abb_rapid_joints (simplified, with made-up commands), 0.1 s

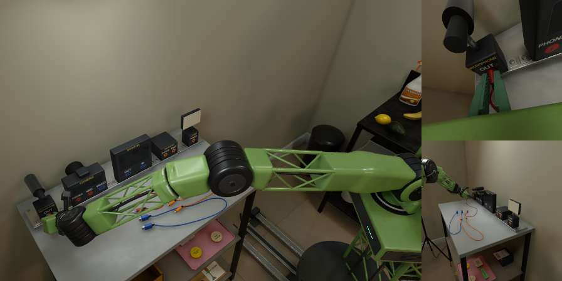R joints -13 74 44 109 -42 115, 1296 135 41, 67 -49 -55, -70 -67 -26, 10. Torso joints 671. Base. Camera 798 797 1000, -3 -76 -65, -100 -2 7
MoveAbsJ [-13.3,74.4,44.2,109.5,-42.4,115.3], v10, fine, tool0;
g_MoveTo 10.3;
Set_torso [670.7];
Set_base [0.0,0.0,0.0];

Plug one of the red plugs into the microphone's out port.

MoveAbsJ [-12.9,75.1,42.8,108.9,-42.4,115.1], v60, fine, tool0;
g_MoveTo 0.0;
